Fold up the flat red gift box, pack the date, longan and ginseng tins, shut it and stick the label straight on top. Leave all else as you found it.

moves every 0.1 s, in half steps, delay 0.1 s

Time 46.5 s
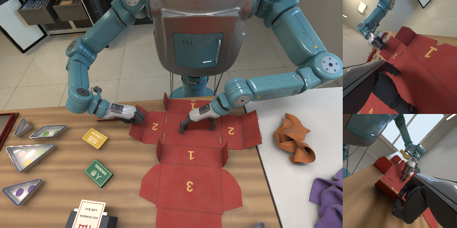C557 R453644338524597498597476491000t518534607i519553608m506543575e395610404 L512650333498598481600502500096t516509622i521402626m504394626e607604357

Rt500503498i500496498m500500499
Rt501507496i501492495m500500497 Li502509502
Rt501511494i502490493
R508494497500500502500m500500497 Li502508501
R518484497501502504500t501511494i502489493m500500497
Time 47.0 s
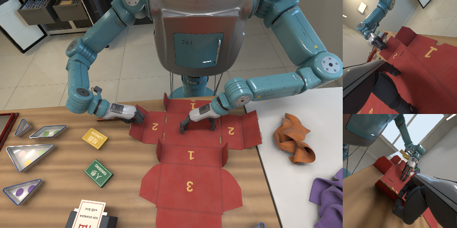C557 R453644338524597498597476491000t518535606i519552608m506544572e395610404 L513650333497598481600503500096t516509622i521402626m504394626e607604357

R524474498502502510500m500500497 Li502507501
R528464497501500516500t501510495m500500497 Li502509502
R536458496502500522500m500500497 Li502510502
R542458494503500526500
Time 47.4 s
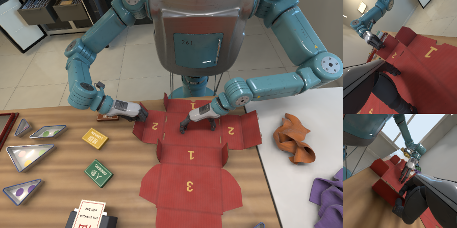C557 R457639338518598499598482491000t518536605i520550608m506544569e396608400 L512650333497598481600503500096t516509622i521402626m504394626e607604357

R552458493503500530500m500500497e527470438 Li502508501
R562460493504500532500t502511495i502489493
R568468492504500532500 Li502509502
R570478491504498532500i502489492m500500497 Li502511502
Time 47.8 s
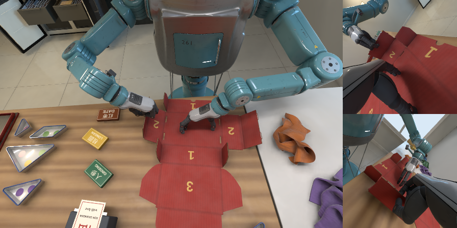C557 R467630337496600501599504490000t518537605i520550608m506544566e402602388 L512650333497598481600503500096t516510622i521402626m504394626e607604357

R570488491504498532500
R568496492504500532500 Li502508501
R546502494502500520500
Li502509502
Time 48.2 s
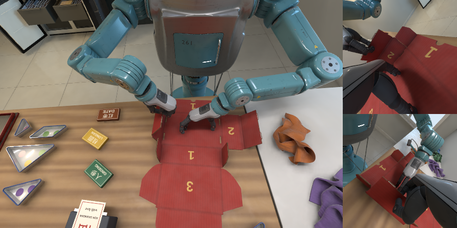C557 R480626336472596503596528491000t518536606i519551609m506544563e416597372 L512650333497598481600503500096t516510622i521402626m504394626e607605357

Li502508502
hold
hold
hold
Li502507501
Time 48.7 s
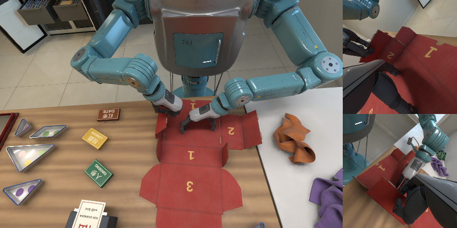C557 R483626335469595503595531491000t518536606i519551609m506544563e419596370 L512650333497598481600503500096t516509622i521402626m504394626e607604357

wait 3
Li502508502
Li502509502
hold
Li502507501
hold
Rt502511496i503488490m500501500
Li502508502
Li502507501
hold
Li502507501
Li502510502
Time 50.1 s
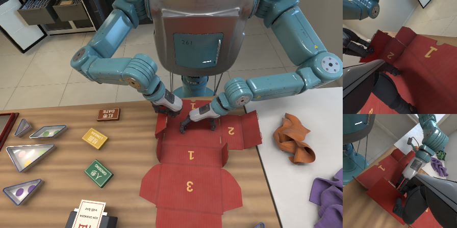C557 R483626335469595503595531491000t518536606i519551609m506545563e419596370 L512650333497598481600503500096t516509622i521402626m504394626e607604357

Rt501508497i502490493
Rt501503499i501496498 Li502511502
Rt500499500i500501500 Li502510502
Rt500499500
Rt500498500i499502500
Rt500497500i499502500 Li502509501
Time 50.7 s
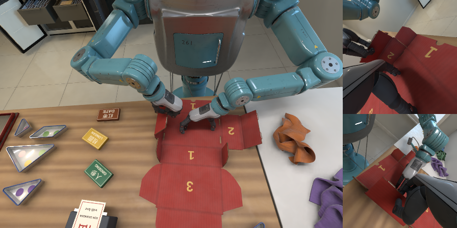C557 R483627335469595503595531491000t517535606i519552609m506545563e419596371 L512650333497598481600503500096t516510622i521402626m504394626e607604357

Rt500494500i499507499m500500502 Li502508501
Rt499488500i498514499m500501504
Rt499487500i498514499m500500505
Rt499488500m500499508
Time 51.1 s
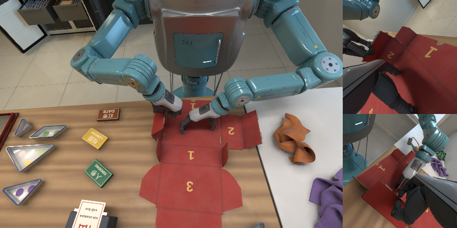C557 R483626335470595503595530491008t517528606i518559608m506545564e419596371 L512650333497598481600503500096t516510622i521402626m504394626e607604357

Rt500492499m500498507
Rt500495499m500499506
hold
Rt500499499
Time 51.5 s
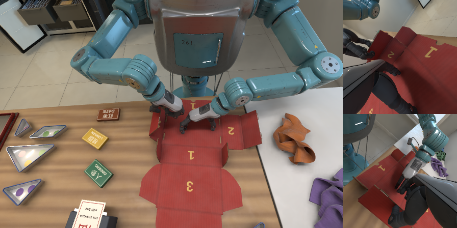C557 R483626335470595503595530491024t517517606i517569608m506544573e419596371 L512650333497598481600503500096t516510622i521402626m504394626e607604357

Rt500500499
Rt500501499
Rt501501499
Rt501502499
